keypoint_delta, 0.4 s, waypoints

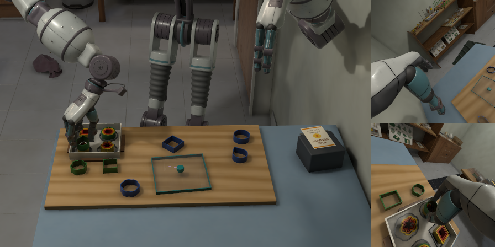R -328 1225 1618, -1 100 0, -79 -1 -61, 24, tips 22 27 153, 23 88 155, 9 55 82. L 219 798 1440, 0 100 0, 27 0 96, 119, tips 21 13 152, 30 -130 154, 6 -130 154. Base. Camera 2077, 1 58 81, 100 -1 0

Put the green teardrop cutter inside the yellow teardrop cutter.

R500510500488499491511499509t501506499i501494499m500500501 L500500500 B500500500
